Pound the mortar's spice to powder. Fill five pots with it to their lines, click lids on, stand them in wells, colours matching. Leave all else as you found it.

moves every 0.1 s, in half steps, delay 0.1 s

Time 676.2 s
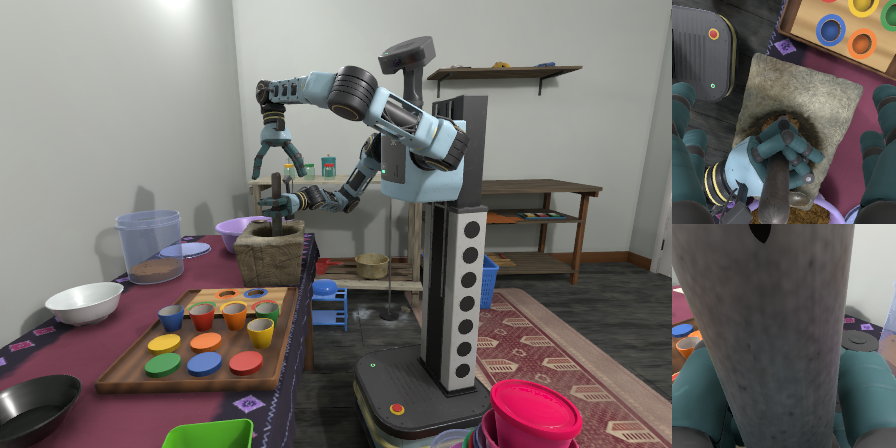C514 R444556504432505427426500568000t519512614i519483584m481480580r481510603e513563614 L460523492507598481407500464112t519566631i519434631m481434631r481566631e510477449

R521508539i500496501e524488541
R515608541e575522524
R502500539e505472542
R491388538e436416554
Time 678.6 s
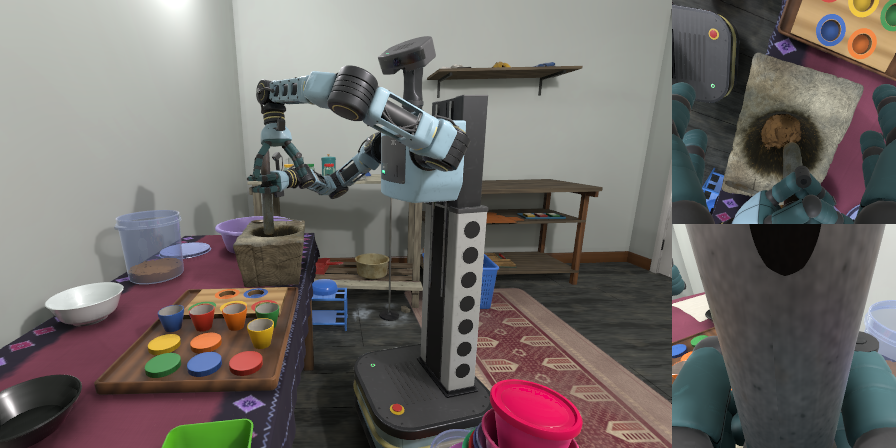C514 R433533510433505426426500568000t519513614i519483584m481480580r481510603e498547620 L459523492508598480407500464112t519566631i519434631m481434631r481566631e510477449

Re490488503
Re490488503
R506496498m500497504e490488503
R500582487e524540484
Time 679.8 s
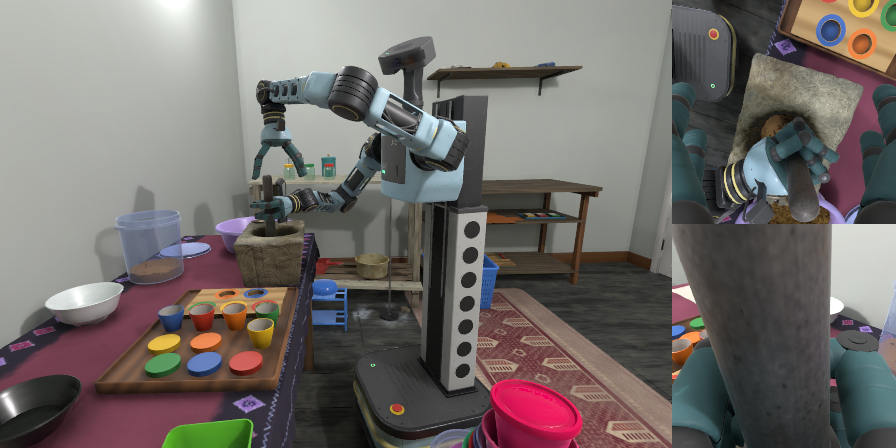C514 R438556502432505427426500568000t519512614i519483584m481480580r481511603e508561612 L460522492507598480407500464112t519566631i519434631m481434631r481566631e510477449

R542546507m500497503e547522508
R543604516i500494500e569538513
R533450525i500495501e486470536
R528400535i500496501e458440551
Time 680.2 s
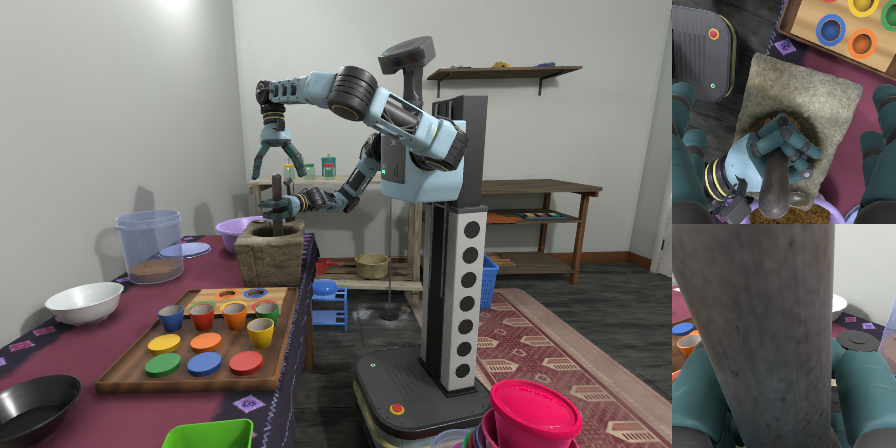C514 R444556504433505426426500568000t519512614i519483584m481480580r481511603e512561615 L460523492507598480407500464112t519566631i519434631m481434631r481566631e510477449

R516526537e534496533
R514608537e571524523
R503482537e494464540
R495390537e437416554
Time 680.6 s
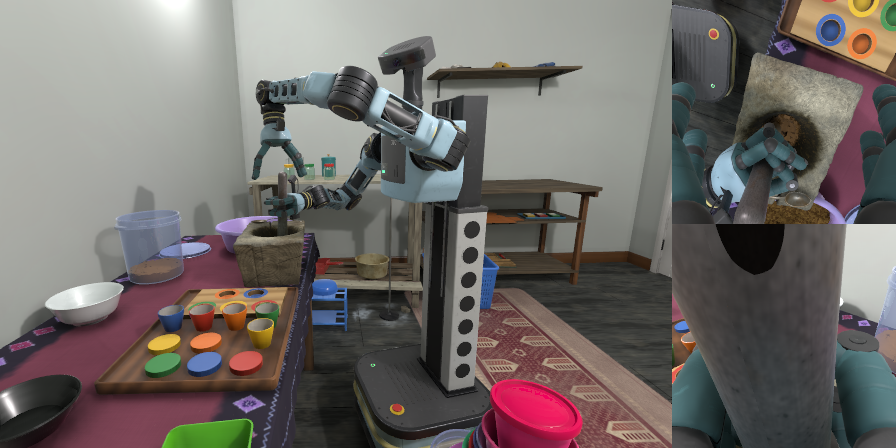C514 R446556510433504426426500567000t519513614i519483584m481480581r481510603e515560620 L460523492507598480407500464112t519566631i519434631m481434631r481566631e510477449

R480496536m500496503e493476530
R480614530e556532497
R479538519e504494511
R478380511e418410533
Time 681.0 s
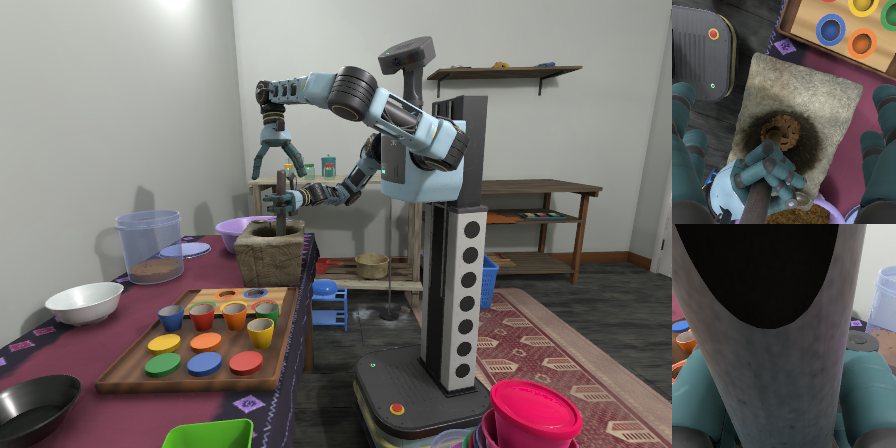C514 R443555515433503426426500567000t519513614i519483584m481479581r481510604e515558623 L460523492508598480407500464112t519566631i519434631m481434631r481566631e510477449

R467436509m500497504r500508488e437444520
R461590502e522536470
R471594495i500494499m500498505r500508488e523544467
R480436483i500495501e456476487
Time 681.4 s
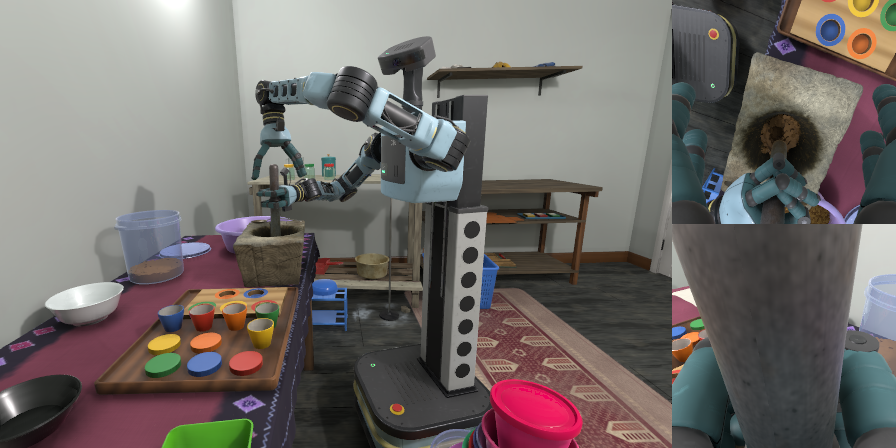C514 R436554516433504426426500567000t519513614i519483584m481479580r481510604e512557621 L459523492508598480407500464112t519566631i519434631m481434631r481566631e510477449

R486388477i500494499m500499506e431456495
R479528469e499532456
R490606463e530560442
R500478462i500494500e470498472
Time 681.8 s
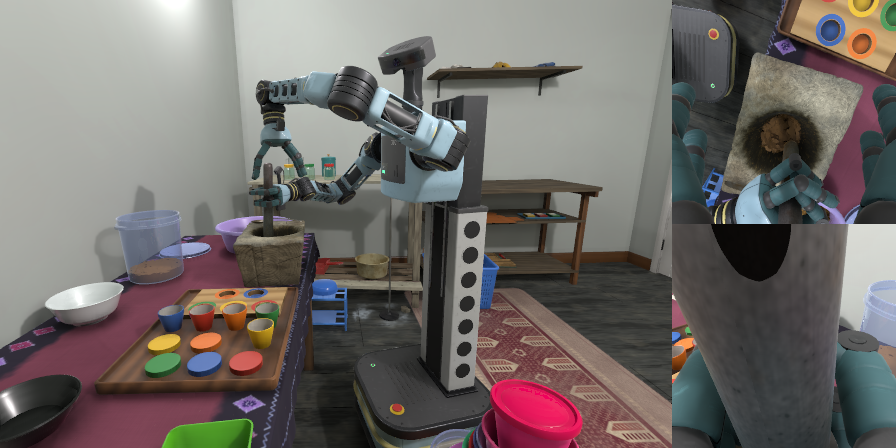C514 R432551512432505426426500568000t519513614i519483584m481480580r481510603e510559616 L459523492508598480407500464112t519566631i519434631m481434631r481566631e510478449

R513402462i500494499m500499507e438460491
R517520461r500508488e502520466
R526598464e542550459
R533476473i500494500e486498488
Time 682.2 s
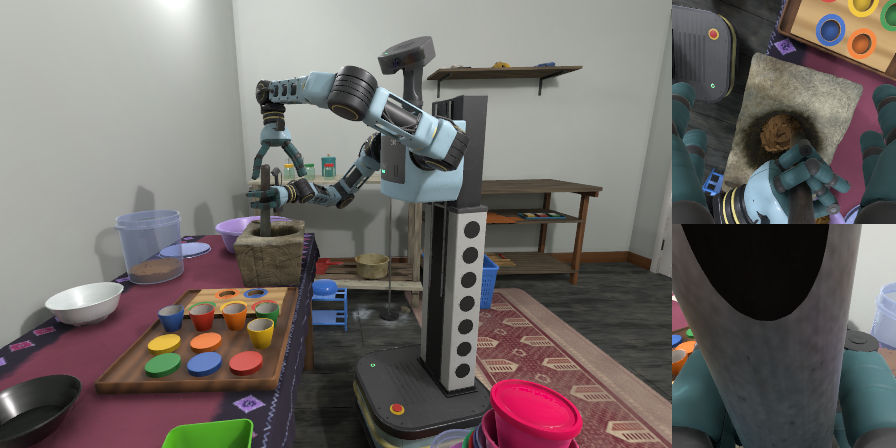C514 R433551506432505427426500568000t519512614i519483584m481480580r481510603e509562611 L460523492507598480407500464112t519566631i519434631m481434631r481566631e510477449

R542402480i500494499m500499506e452462509
R541520485r500508488e525518492
R546598494e564544490
R544476505i500495501e499492517
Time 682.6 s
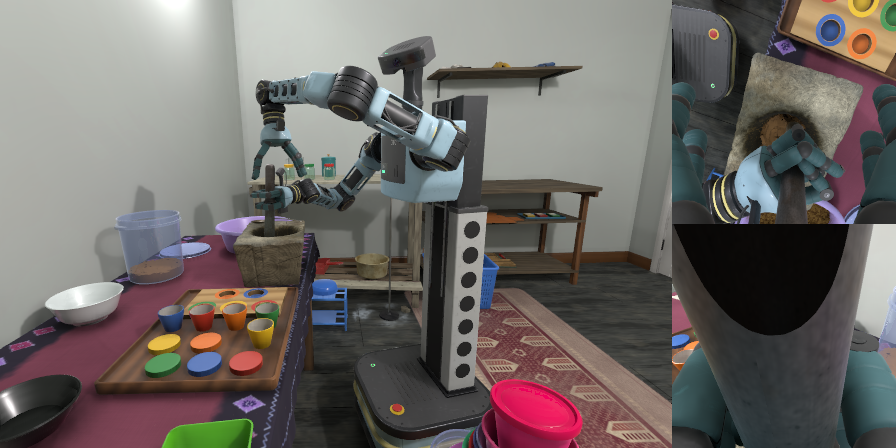C514 R438551502432505427426500568000t519512614i519483584m481480580r481511603e511563610 L459523492508598480407500464112t519566631i519434631m481434631r481566631e510477449

R545398517i500494499m500498505e462456538
R536518522e533504525
R534596529i500495501m500497504e572526521
R522474535e495470544
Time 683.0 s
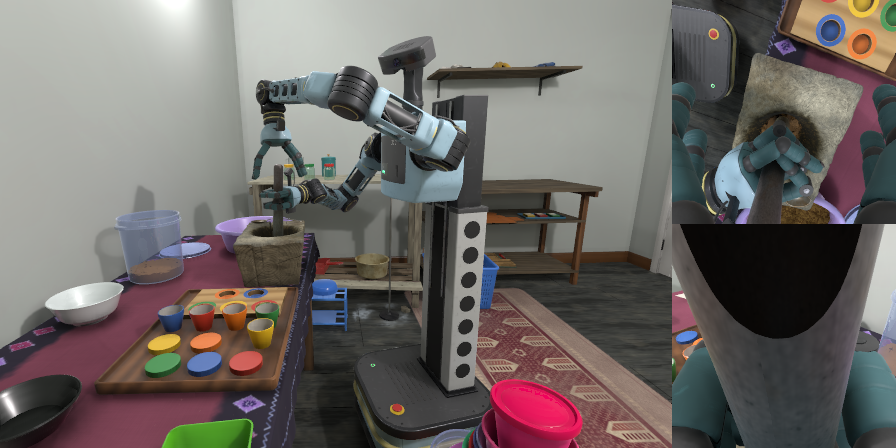C514 R444551505432505427427500568000t519512614i519483584m481480580r481511603e515564614 L459523492508598481407500464112t519566631i519434631m481434631r481566631e510478449

R517396539i500496501e451434556
R502510539e514484537
R502610537m500497503e566522516
R491508532e498474532
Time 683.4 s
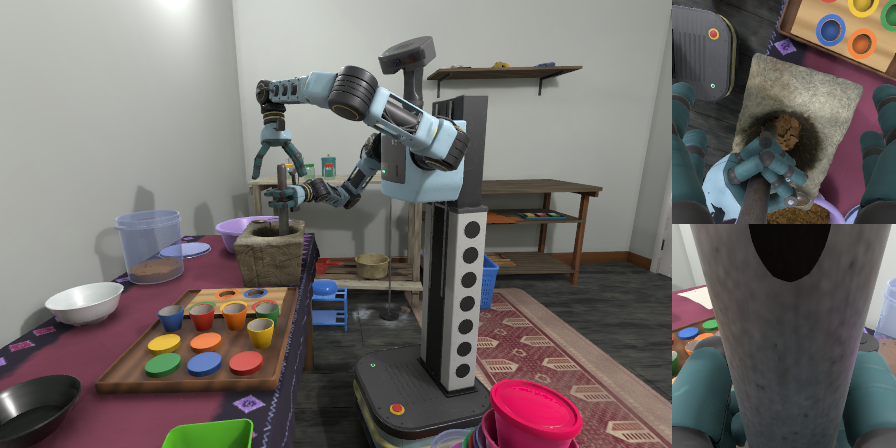C514 R445550511432505427426500568000t519513614i519483584m481480580r481511603e517561620 L459523492508598481407500464112t519566631i519434631m481434631r481566631e510478449

R486384528e423414548
R471476526m500496503r500508488e469464527
R469604522m500496503r500508488e543532484
R472552511e509512495
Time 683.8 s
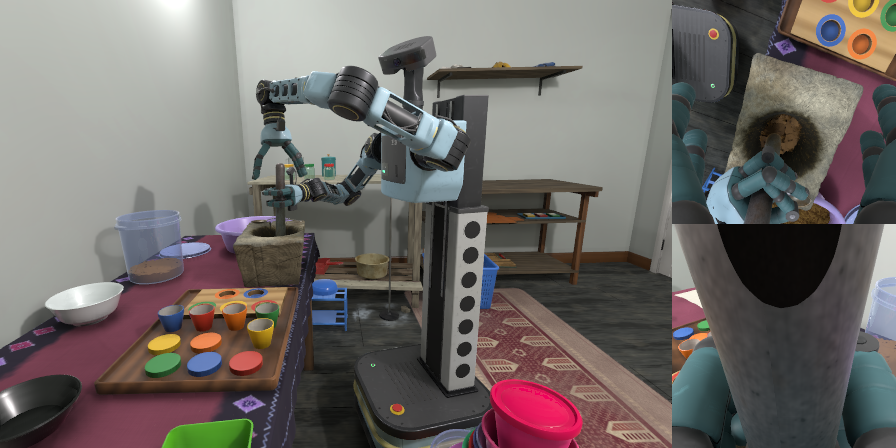C514 R442548515432505426426500568000t519513614i519483584m481480580r481510603e515558623 L459523492508598480407500464112t519566631i519434631m481434631r481566631e510477449

R475380502m500497503e419428518
R482322497506500498500i500494499m500497504e388396532
R493356498e416412525
Rm500498504e460452513
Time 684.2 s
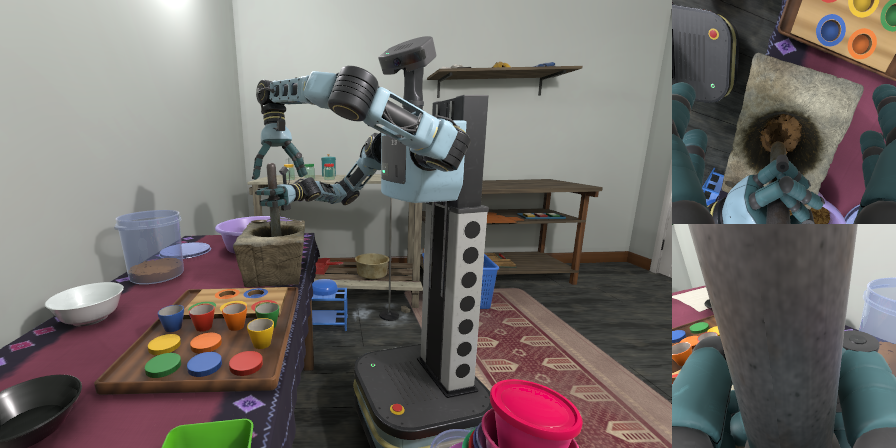C514 R437537516432504426426500568000t519513614i519483584m481479580r481510603e504549625 L459523492508598480407500464112t519566631i519434631m481434631r481566631e510477449

Ri500494500m500498505e483478507
Ri500495501e489486504
Ri500496501e490488503
Re490488503
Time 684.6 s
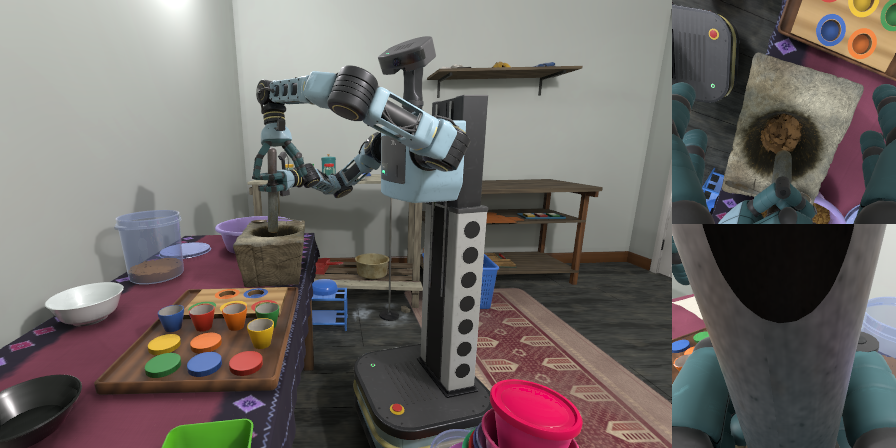C514 R437533516433504426426500567000t519513614i519483584m481479580r481510603e503547625 L460522492507598480407500464112t519566631i519434631m481434631r481566631e510477449

Re490488503
R498544492m500499506e508518491
R474672479503502497500e552588447
R466704465e558602427
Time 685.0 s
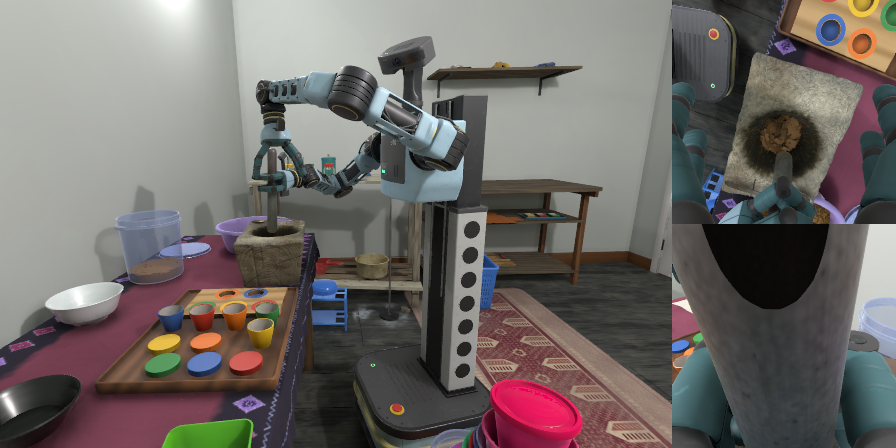C514 R436537515433504426426500567000t519513614i519483584m481480580r481510603e506552623 L460523492507598480407500464112t519566631i519434631m481434631r481566631e510477449

R476538459e477514461
R498414463e428450492
R506508467i500494499r500508488e481502479
R515598470m500498505e532544462
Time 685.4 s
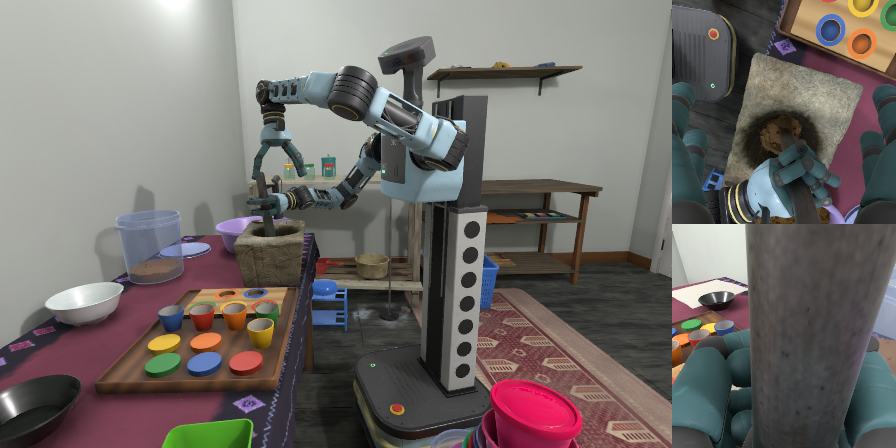C514 R431545509432503427427500568000t519513614i519483584m481480580r481511603e504556616 L459523492508598480407500464112t519566631i519434631m481434631r481566631e510477449

R519496473e483498487
R526398475m500498504e441452506
R524502476e501508489
R531598479m500497504r500508488e551548475
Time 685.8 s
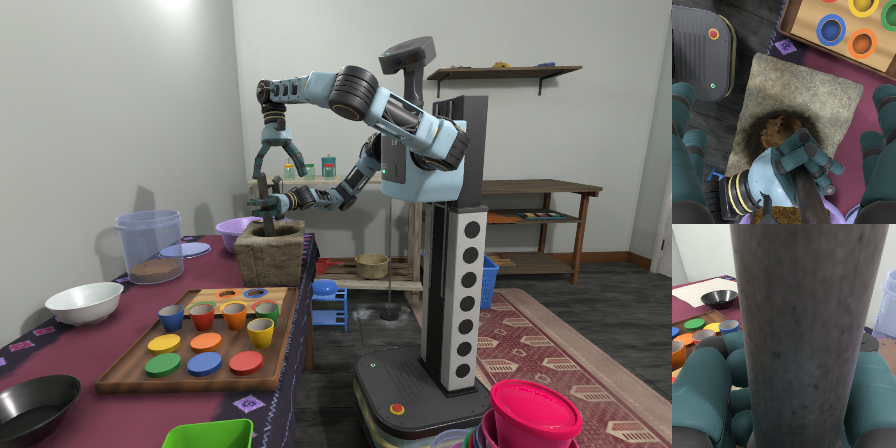C514 R434545505432504427427500568000t519512614i519483584m481480580r481511603e504557613 L459523492508598480407500464112t519566631i519434631m481434631r481566631e510477449

R534494487i500494500e497500499
R540396493i500494499e451454518
R533504498m500497503e513504506
R538598500503498497500e564540496
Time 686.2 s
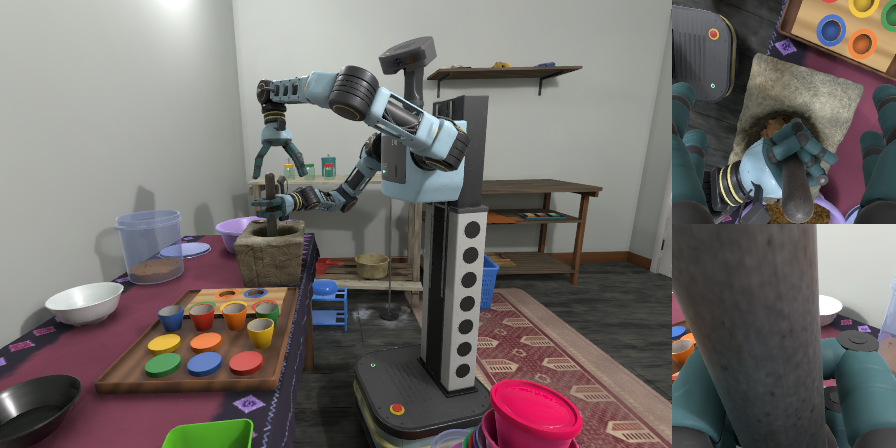C514 R438545503432504427427500568000t519512614i519483584m481480580r481511603e505559612 L460523492508598480407500464112t519566631i519434631m481434631r481566631e510477449

R536494507i500495501e506494517
R538396513e454450534
R528500516i500496501e514496523
R530598520m500496503e565530513
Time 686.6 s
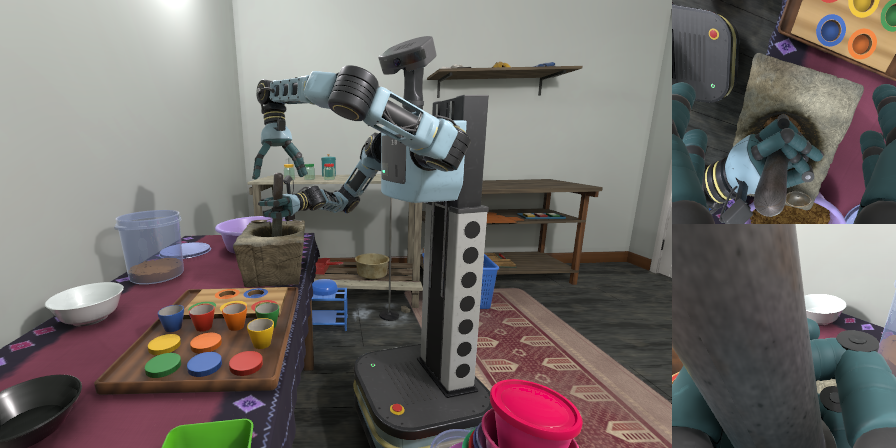C514 R443545504432504426426500568000t519513614i519483584m481480580r481511603e508559615 L460523492508598481407500464112t519566631i519434631m481434631r481566631e510477449

R521492525e504484532
R522394529e450436546
R512494530502500499500e505480534
R512608530e567526512
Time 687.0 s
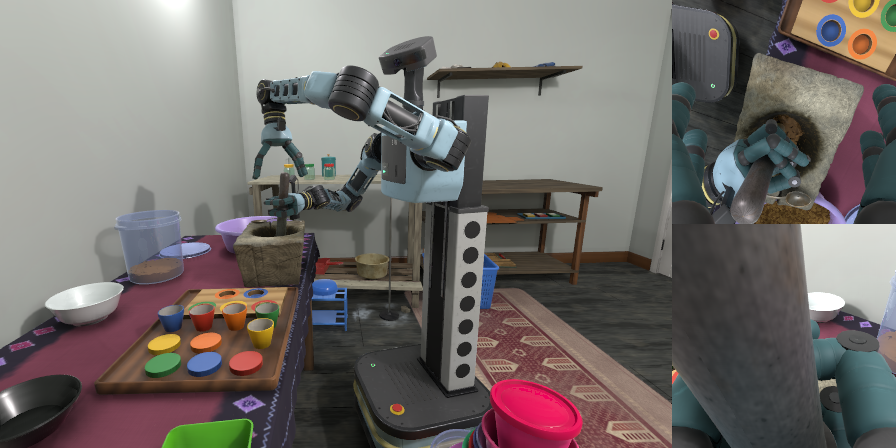C514 R446545508432504426426500568000t519513614i519483584m481480580r481510603e510557619 L460523492507598481407500464112t519566631i519434631m481434631r481566631e510477449

R505518528e509486529
R505384528e437424546
R492466528r500508488e475462533
R493606525e558530496
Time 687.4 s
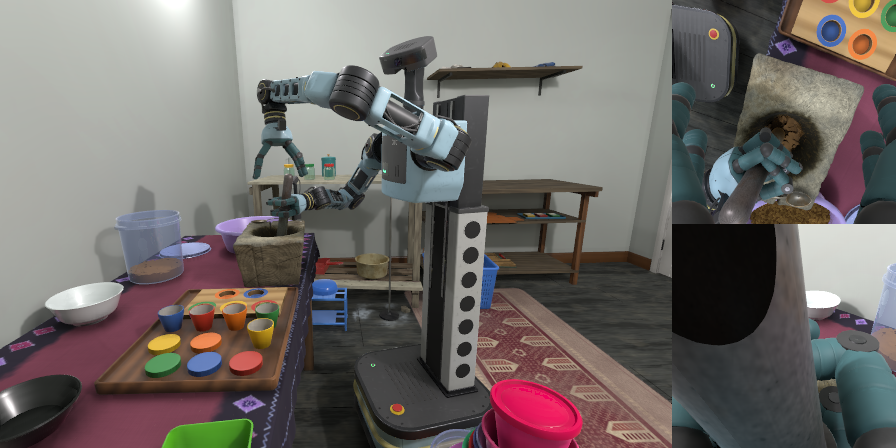C514 R446545513432503427427500568000t519513614i519483584m481479580r481510603e511555624 L460523492507598481407500464112t519566631i519434631m481434631r481566631e510477449

R497560518m500497504e524508509
R504396511e436428531
R503430510m500498505r500508488e443440533
R502580506e534524489
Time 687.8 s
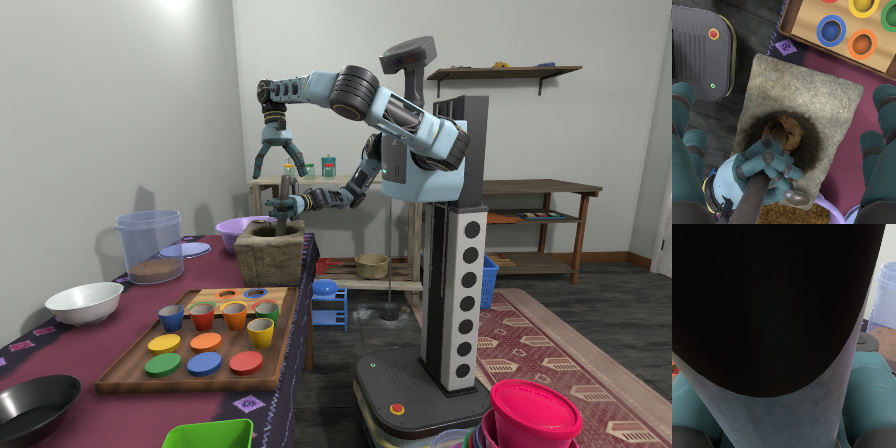C514 R444546515432503427427500568000t519513614i519483584m481479581r481510604e511553626 L460523491507598481407500464112t519566631i519434631m481434631r481566631e510477449

R506610504m500499506r500508488e546538487
R503450503e463460516
R503394510507500496500m500499507e426420538
R495512510505500496500r500509488e491488511
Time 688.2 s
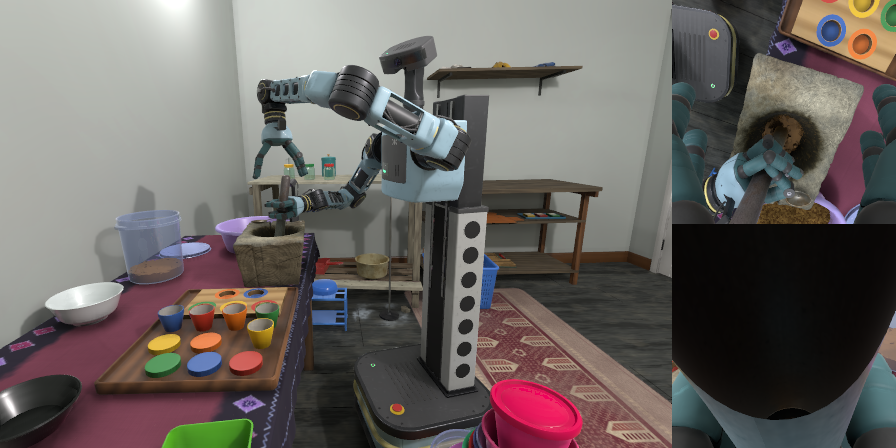C514 R444550515432503427427500568000t519513614i519483584m481479581r481510604e512553626 L460523491507598481407500464112t519566631i519434631m481434631r481566631e510478449

R501622508m500500507r500508488e557548480
R499528504e503500501
R500378506e426414532
R490436507e452448526
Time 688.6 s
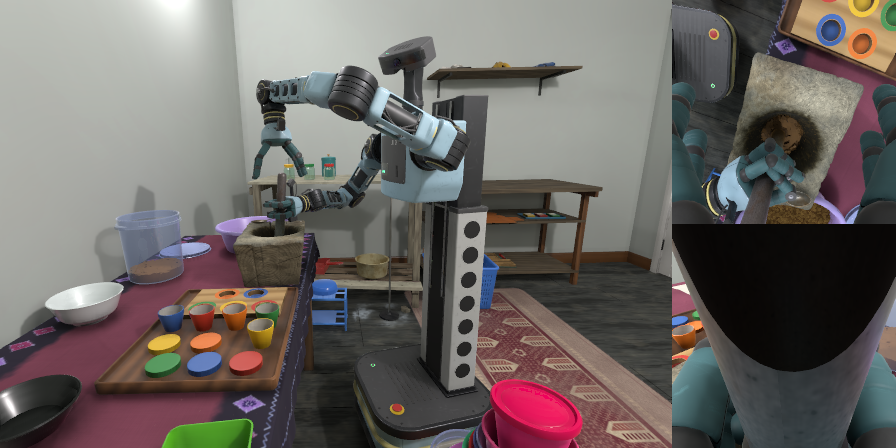C514 R443553516432505427427500568000t519513614i519483584m481480581r481510604e512554626 L460522492507598480407500464112t519566631i519434631m481434631r481566631e510477449

R490594507r500508488e542540480
R497604505r500508488e541542485
R501442504m500499506e461452517
R504388505507500496500i500494500e426412537
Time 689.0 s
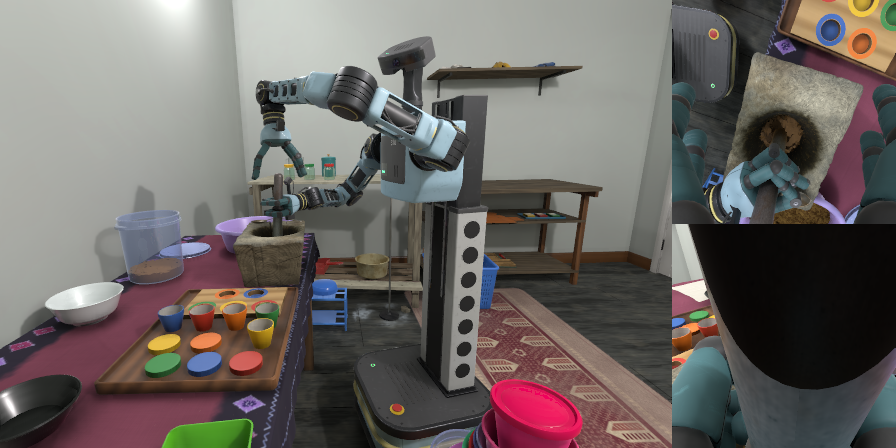C514 R441555517432504426426500568000t519513614i519483584m481480581r481510604e514555625 L460522492507598480407500464112t519566631i519434631m481434631r481566631e510477449

R495510504504500499500i500494499m500498505e491492505
R498632501m500498504e554560472
R495548497i500495501m500497504r500508488e507516489
R491380497505500496500e428424519
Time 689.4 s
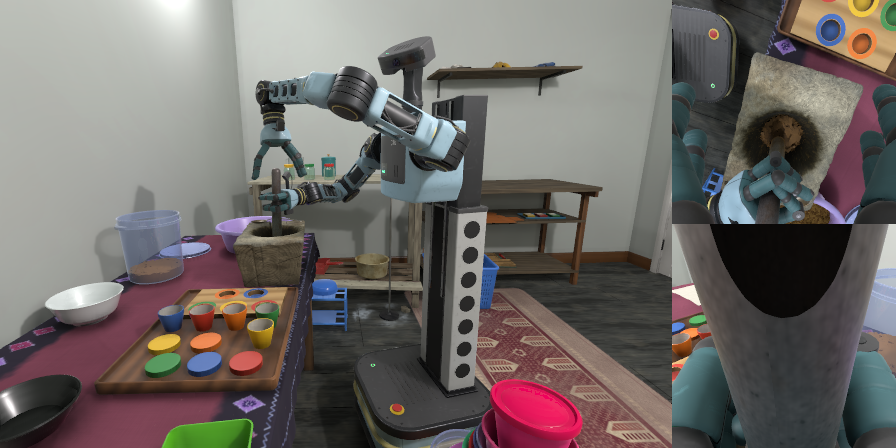C514 R439555517432503426426501568000t519513614i519483584m481480581r481511604e514556624 L460523492508598480407500464112t519566631i519434631m481434631r481566631e510477449

R482416497i500494499m500497503e440444515
R477576493506498498500m500496503e519538467
R483618487m500496502e535562457
R487476479i500494500e471494482
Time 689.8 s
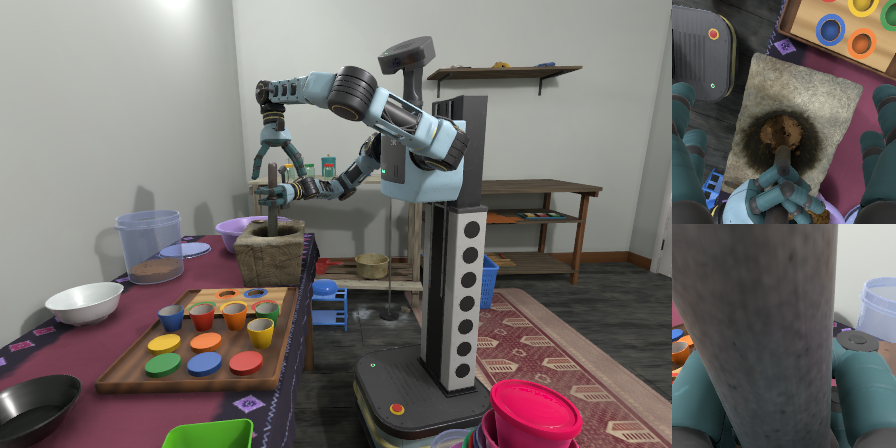C514 R435553516432505426426501568000t519513614i519483584m481480581r481511603e512557622 L460523492507598480407500464112t519566631i519434631m481434631r481566631e510477449

R495332477506500498500i500494499m500496502e412430501
R498324480e417430504
R508390487e446452503
Ri500494500m500497503e476476504
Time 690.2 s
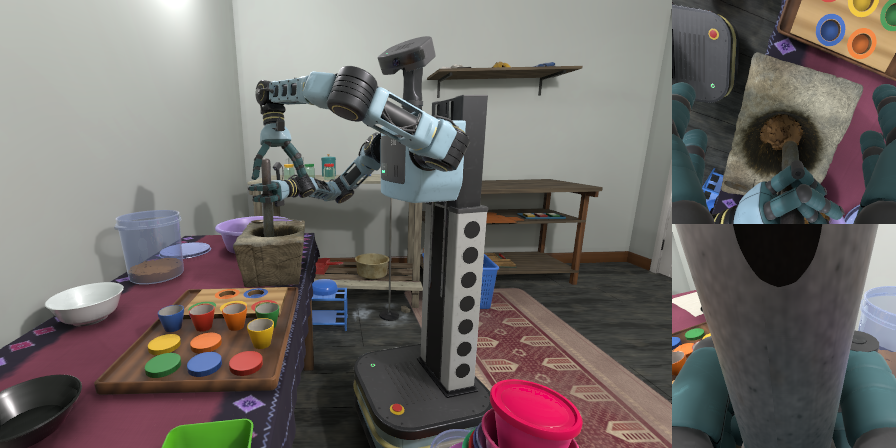C514 R433536513432504427426500568000t519513614i519483584m481479581r481510604e502549621 L459523492508598480407500464112t519566631i519434631m481434631r481566631e510477449

Ri500495501e489486504
Ri500496501e490488503
Re490488503
Re490490503
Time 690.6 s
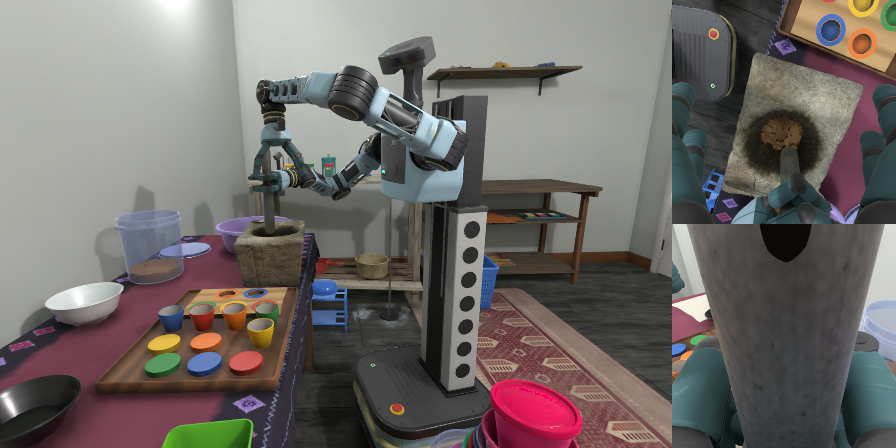C514 R433533513432504426426500568000t519513614i519483584m481480581r481510604e501549621 L460523492508598480407500464112t519566631i519434631m481434631r481566631e510477449

R506498498e492492502
R498594488e529544480
R489722472e584608433
R497656459e549578442
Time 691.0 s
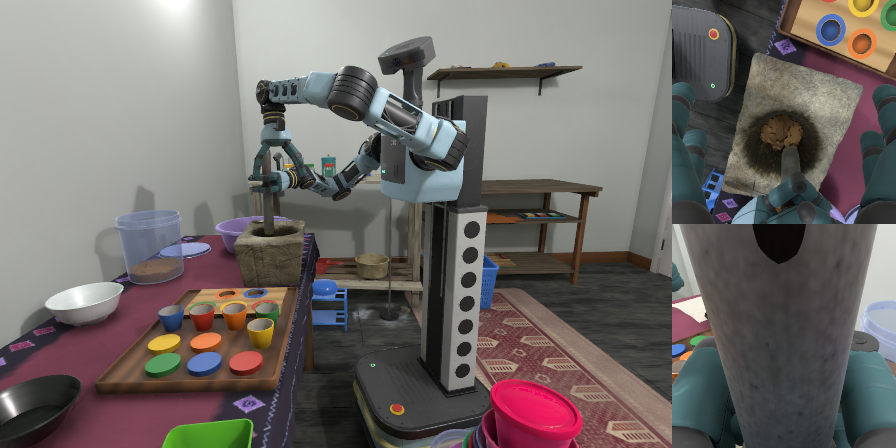C514 R433540512433504426426500568000t519513614i519483584m481480581r481510604e506556617 L460522492507598480407500464112t519566631i519434631m481434631r481566631e510477449

R514454458m500497504e457482476
R525430460i500494499m500497504e451472493
R528570462e533540460
R535584472e539542473
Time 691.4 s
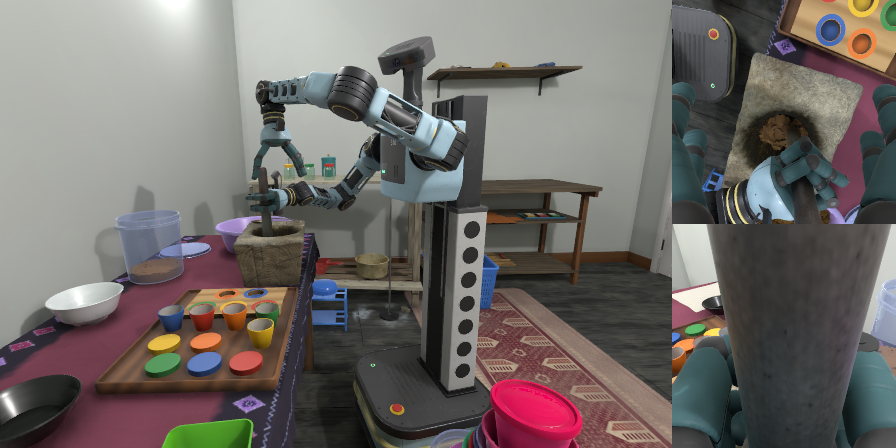C514 R433546505433504426426500568000t519513614i519483584m481480580r481510603e506560612 L459523492508598480407500464112t519566631i519434631m481434631r481566631e510477449

R541424483i500495501e465474501
R546422492i500494499r500508488e468470519
R544568494500500500500e556534492
R548582506e559532506
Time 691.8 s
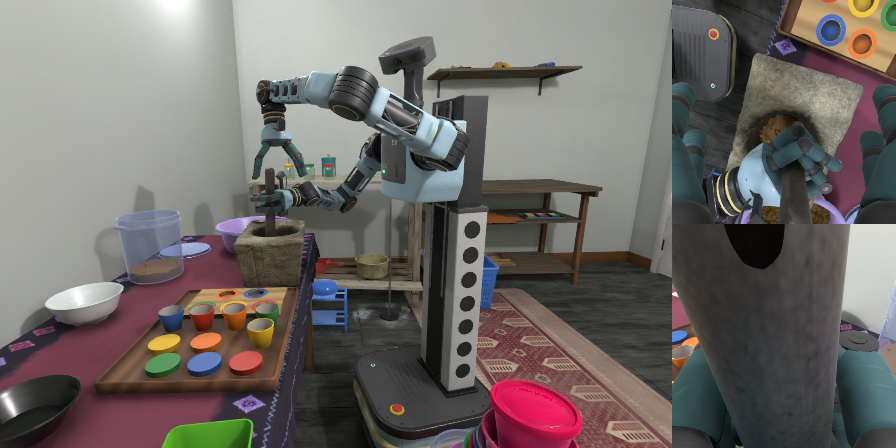C514 R439546502432505426426500568000t519512614i519483584m481480580r481510603e509562611 L459523492508598480407500464112t519566631i519434631m481434631r481566631e510477449

R543420518i500495501e474466531
R536420528i500494500e473460547
R531566530i500495501e561518520
R526582534e556514530
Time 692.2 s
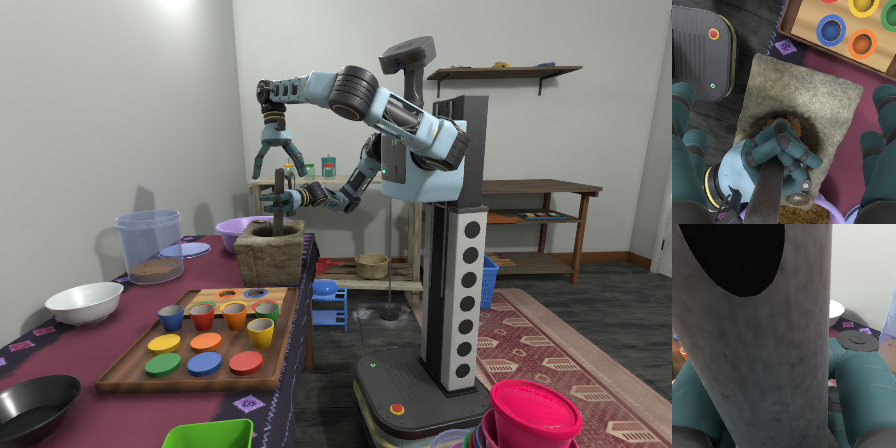C514 R444546505432505427427500568000t519512614i519483584m481480580r481510603e512562615 L459523492508598481407500464112t519566631i519434631m481434631r481566631e510477449

R514422537i500496501e464444551
R503418541e455438556
R491562538e542506518
R492604534e553518514
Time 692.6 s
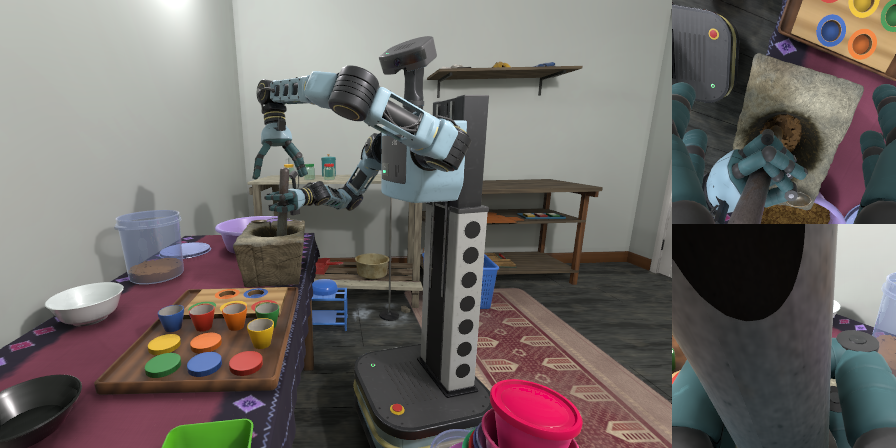C514 R445546511432505427427500568000t519513614i519483584m481480580r481510603e514559621 L459523492508598481407500464112t519566631i519434631m481434631r481566631e510477449

R485460526e467454534
R478388524505500496500m500497504r500508488e416414546
R462510519e482486510
R466608513m500498505e538538475
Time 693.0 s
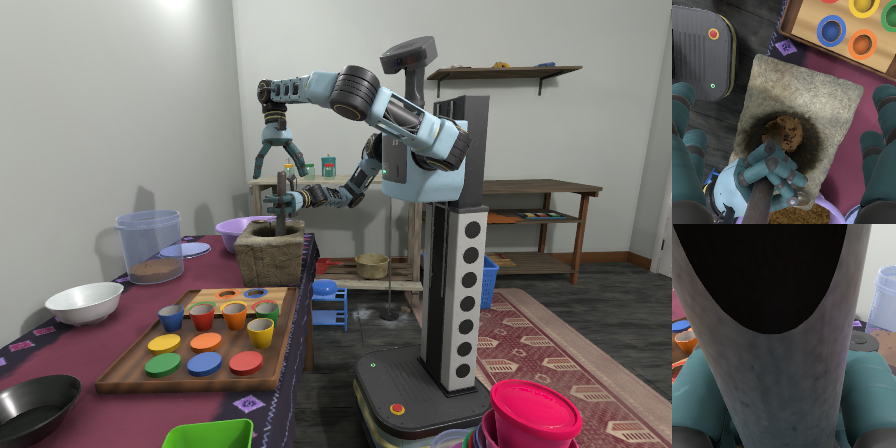C514 R442546515432504427426500568000t519513614i519483584m481479581r481510604e512555624 L459523492508598481407500464112t519566631i519434631m481434631r481566631e510478449

R473516500e489502491
R479374492e417434510
R476422485i500494499m500499505e441466498
R477568482e509532463
